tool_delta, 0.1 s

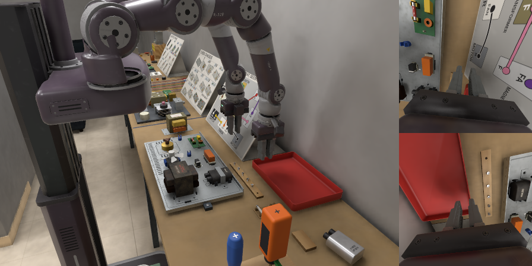R 210 502 821, -1 100 0, -95 -1 -31, 19. L 119 479 971, 0 100 0, 95 0 33, 19. Base. Camera 568, -1 45 89, 100 3 0

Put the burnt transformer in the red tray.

R499522465500500513500 L543477497500500499500 B500500500
